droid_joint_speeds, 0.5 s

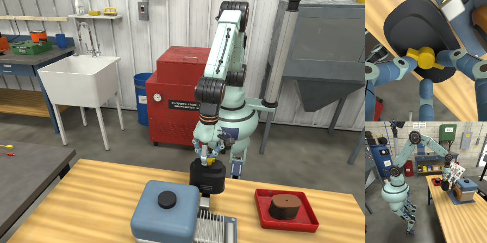R joints 2 26 92 0 55 58, 515 -16 228, -1 0 -100, 50 -86 -1, 30, tips 0 -20 146, 23 9 147, -20 12 146. Torso joints 287. Base. Camera 1132 89 740, -82 -26 -51, -30 95 1

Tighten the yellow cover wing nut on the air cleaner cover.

[-0.02, -0.01, 0.02, 0.00, 0.00, 0.97, 0.79, 0.000, 0.000, 0.000, 0.000, 0.000, 0.000, 0.000, 0.000, 0.000, 0.000, 0.000, 0.000, 0.000]
